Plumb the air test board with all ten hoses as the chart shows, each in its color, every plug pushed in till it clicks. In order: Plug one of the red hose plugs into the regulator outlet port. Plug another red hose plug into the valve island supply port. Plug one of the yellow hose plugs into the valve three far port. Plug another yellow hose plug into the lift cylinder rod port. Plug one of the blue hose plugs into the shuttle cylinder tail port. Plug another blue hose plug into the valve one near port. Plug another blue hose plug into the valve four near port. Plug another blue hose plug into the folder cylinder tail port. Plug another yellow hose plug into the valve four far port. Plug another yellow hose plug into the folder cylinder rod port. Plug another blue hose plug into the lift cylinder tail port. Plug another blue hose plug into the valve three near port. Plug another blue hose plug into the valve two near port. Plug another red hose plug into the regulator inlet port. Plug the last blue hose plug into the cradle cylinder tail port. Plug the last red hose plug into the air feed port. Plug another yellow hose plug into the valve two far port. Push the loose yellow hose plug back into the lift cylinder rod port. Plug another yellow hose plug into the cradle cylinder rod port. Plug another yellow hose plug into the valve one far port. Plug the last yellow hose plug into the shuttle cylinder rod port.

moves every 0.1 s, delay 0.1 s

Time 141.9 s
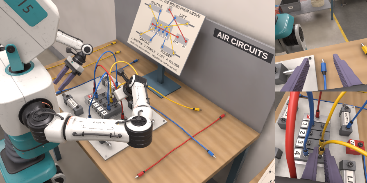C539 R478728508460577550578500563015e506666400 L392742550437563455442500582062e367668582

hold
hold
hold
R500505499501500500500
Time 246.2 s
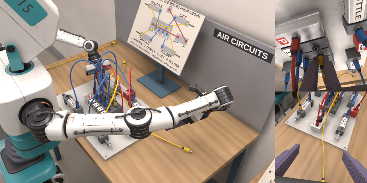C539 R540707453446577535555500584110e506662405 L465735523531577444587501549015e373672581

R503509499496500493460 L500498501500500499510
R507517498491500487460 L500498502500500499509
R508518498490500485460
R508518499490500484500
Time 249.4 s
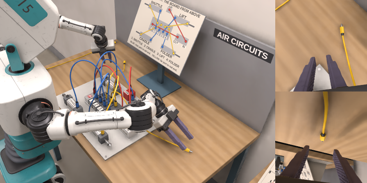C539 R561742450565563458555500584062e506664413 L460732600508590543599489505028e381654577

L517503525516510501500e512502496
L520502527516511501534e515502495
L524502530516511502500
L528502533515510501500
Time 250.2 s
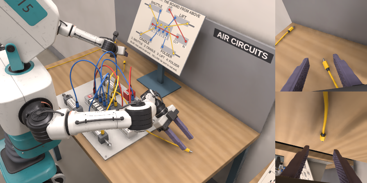C539 R561742450565563458555500584062e506664413 L481735626523562575596499471062e397662571

L503518505
R500500500
hold
L499500500
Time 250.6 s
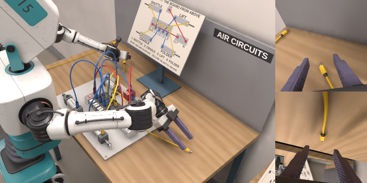C539 R561742450565563458555500584062e506664413 L484742629526559576595501468062e399669570

R500502500500500500466
R500509500500498500500
R500516500499496500500
R500517500
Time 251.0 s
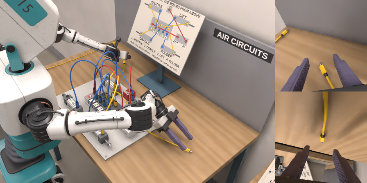C539 R561744450565563458554500584049e506665413 L483742629526559576595500468062e399669570

R500515500500498500500
R501513500
R500512500
R500507500
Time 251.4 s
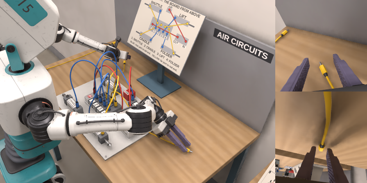C539 R561751450567563460551500586028e506669414 L483742629526559576595500468062e399669570

hold
R500501500500500500473
hold
hold
hold
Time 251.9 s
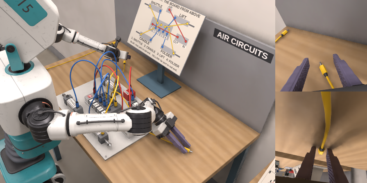C539 R561752450567562460551500586027e506670414 L483742629526559576595500468062e399669570

hold
hold
hold
hold
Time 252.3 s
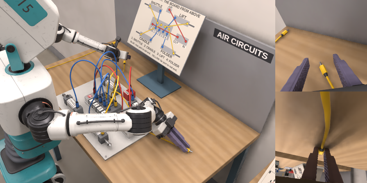C539 R561752450567562460551500586015e506670415 L483742629526559576595500468062e399669570

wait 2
R498487501502500503500
R496474504504501506500e501481490
R493472508507502510500e500477487
R489478511509502513500
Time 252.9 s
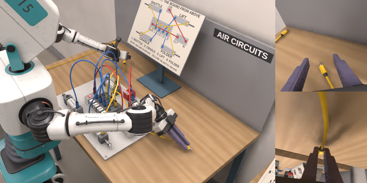C539 R560747451564566462551500586015e506666412 L483742629526559576595500468062e399669570

R489481512510502515500
R489482512511502515500
R489483511511502515500
R489483511511501515500
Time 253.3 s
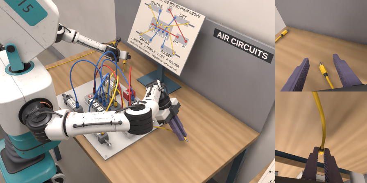C539 R555738456547583472554498584015e506659405 L483742629526559576595500468062e399669570

R489483512511501515500
R489484511511502515500
R489484512511502515500
R489484512510502515500
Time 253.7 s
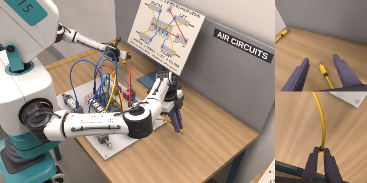C539 R551731461526596486556496583015e505657401 L483742629526559576595500468062e399669570

R488485513510502515500
R488486514511501515500
R487486514511501515500
R486486515511502515500e501501504
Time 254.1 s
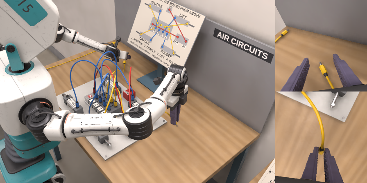C539 R545724467504600502559496581015e505658400 L483742629526559576595500468062e399669570

R485487517511502515500e501500506
R485487518511502515500
R483488519511502515500
R481491521511501516500
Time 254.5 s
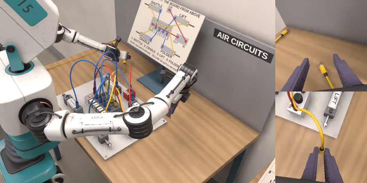C539 R539718474481596519562497578015e505658402 L483742629526559576595500468062e399669570

R479493524511501516500
R477496526510502515500
R472504530509502513500
R469513533508501510500e500515506
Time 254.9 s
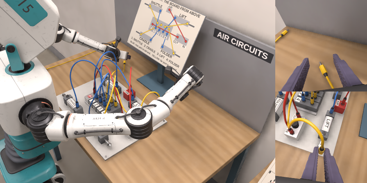C539 R530714484460585535565499576015e506663406 L483742629526559576595500468062e399669570

R472520529505501507500e500512504
R478524522503501504500
R485526515
R491524509
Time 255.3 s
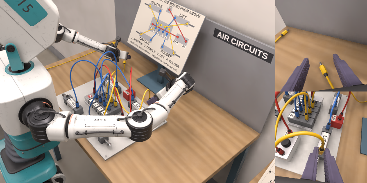C539 R518722497452577542566500575015e506670408 L483742629526559576595500468062e399669570

R496515504
hold
hold
hold
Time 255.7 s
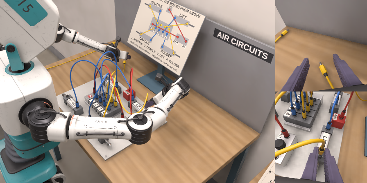C539 R516729499451576542566500575015e506673409 L483742629526559576595500468062e399669570

hold
hold
R500504499 L502505499498506500472
R500507498499500499500 L504511499496510501500
R499507499 L502516500497508501500
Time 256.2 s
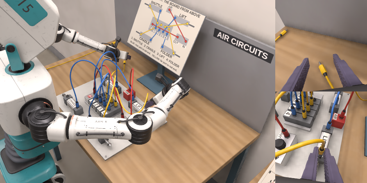C539 R516730499452577542566500575015e506673409 L484743629529560575593500464062e398669571

R500506500 L501519500
R500507500 L500519499
R500508500 L500515499
R500506500 L500508500
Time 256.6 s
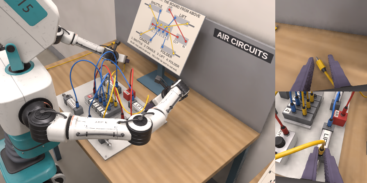C539 R516733499452577542566500575015e506675409 L484750629533562571591500458034e397673572

L500503500
R500503499 L500502500
hold
L500502500499500500466
hold
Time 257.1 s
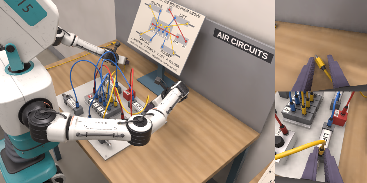C539 R516734499452577542566499575015e506675409 L484752629533562571591500458034e397674571

hold
hold
hold
hold
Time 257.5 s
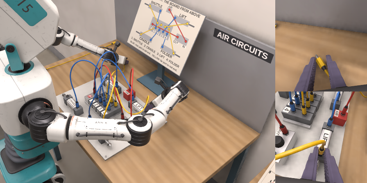C539 R516734499452577542566499575015e506675409 L484752629533562571591499458017e397674571

hold
hold
hold
L501502500500500500500
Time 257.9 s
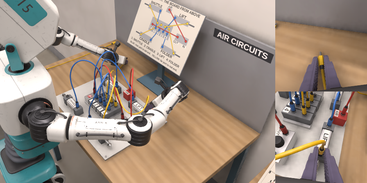C539 R516734499452577542566499575015e506675409 L484752629533562571591500458015e397674571

hold
R500506499
R500511499498500499500
R500515499497500498500
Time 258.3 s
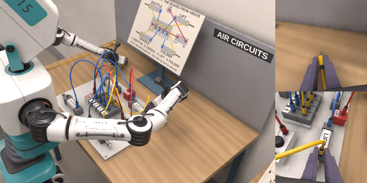C539 R516734499452577542566499575015e506676409 L484752629533562571591500458015e397674571

R499515499497500498500
R500516499497500498500
hold
R500509499
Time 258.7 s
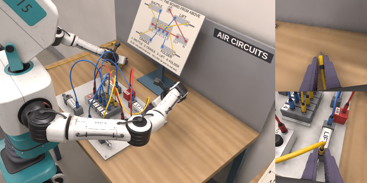C539 R515737499454578541566499575015e506676409 L484752629533562571591500458015e397674571

R500505499499500500500
R500502498
R500499498500500501500 L500502500
R500498499
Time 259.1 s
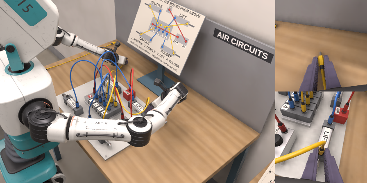C539 R515737499453578542566499575015e506677409 L484752629533562571591500458015e397674571

hold
hold
R500498499500499500510 L497488497498500501500
R500498499500499501509 L492475492497499501500
L482470481493498501500
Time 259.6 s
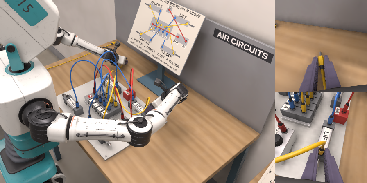C539 R516737499452577542566500575015e506677409 L484751628533563570591500458015e396672572

L472475470489497501500e471471513
L467477466487496502500e469471511
R501499499 L466477465487496503500e468476509
R508493493 L467476465486496503500e469481507
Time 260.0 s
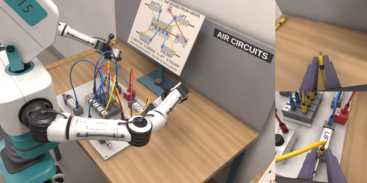C539 R516736499452577542565500576024e506677409 L473739617529573562592495462015e384661577

R517486486e501489496 L468476464486496502500e470482505
R525482479 L468475464486496502500e472484503
R530481472500500500504 L469474464485496503500e472486502
R530481467 L469473463484496503500e475487500
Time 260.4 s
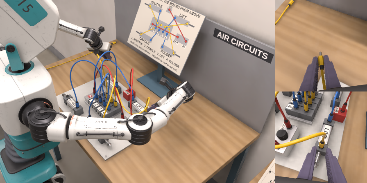C539 R522731493452577542565500576024e506673408 L459728601524584548594491468015e370653580

R528481465 L470473463484495503500
R523481463 L470472462484495503500
R520481461499499500540 L471473462483496503500
R515479459500497500540 L471473462483496503500
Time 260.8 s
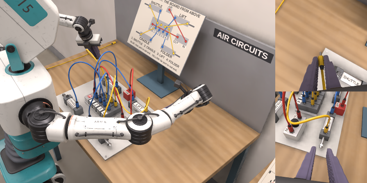C539 R534722478452577542566500576028e506670405 L446716585519594528596487477015e359648580

R510478458500495500540 L472475462482495503500
R505477457500494500540 L473477462482495503500e482497498
R501478461500493500522 L475480463482495503500e484498498
R500487476 L477484465482495503500e486500498
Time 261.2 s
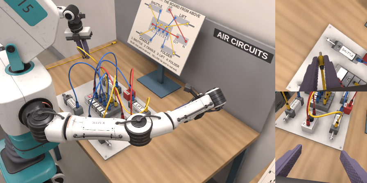C539 R539712459449577539561500580108e506666400 L433706569515599505598486487015e350647579

R500496492 L478488467482495503500
L480493469481495503500
L482498470481496503500
L483505471482496503500
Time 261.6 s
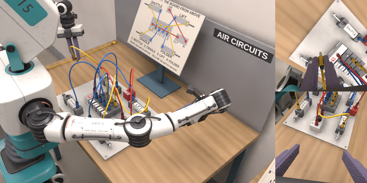C539 R539709453448577537558500582110e506664398 L424700554511597479599488498015e343649579

L484510472483495503500
L486517475482495503500
L487523477482496502500
L489530478483496502500
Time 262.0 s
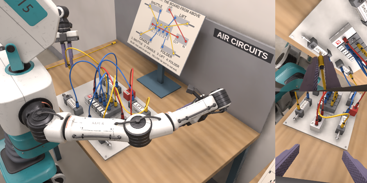C539 R539709453448577537558500582110e506664399 L417705542510589455599493507015e336656578

L490535479484495502500
L492535482487496502500
L495532485491497501500e496506498
L499528488e502504501
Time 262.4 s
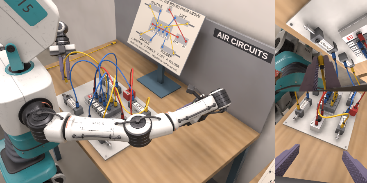C539 R539709453448577537558500582110e506664399 L412719533510576435599499515015e330664577

R500500500 L501524491e504503501
L501515494
hold
L500500501500500500500
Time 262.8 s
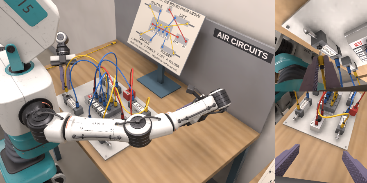C539 R539709453448577537558500582110e506664399 L412729529511573433599500516015e331665578

hold
L500500500
hold
L500501500
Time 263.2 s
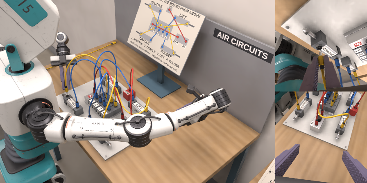C539 R539709453448577537558500582110e506664399 L412729529511573433599500516015e331665578

L500504500
L500507500
L500506500501500500500
L500506500
